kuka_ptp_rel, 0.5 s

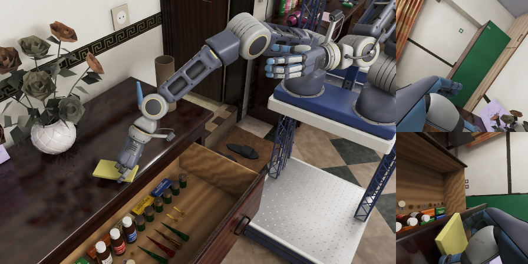R joints 14 61 -14 64 55 20 -97, 898 -388 981, 15 -45 -88, 92 40 -5, 37, tips 13 5 104, 13 71 105, 5 38 53, -9 36 47. L joints -15 1 0 132 -25 -46 103, 657 -87 1344, 34 -94 -5, -94 -33 -8, 81, tips 13 10 103, 18 -89 104, 3 -89 105, -11 -90 102. Torso joints 625. Camera 1315 179 1697, -62 -45 -64, -59 81 0

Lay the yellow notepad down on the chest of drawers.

R: PTP_REL {A1 4.91, A2 2.07, A3 5.68, A4 -0.07, A5 4.60, A6 -5.81, A7 -5.69}
R: GRIP(22.2)
L: PTP_REL {A1 -0.03, A2 -0.08, A3 0.03, A4 -0.09, A5 -0.04, A6 0.16, A7 0.08}
SET_torso({t1 -0.8})
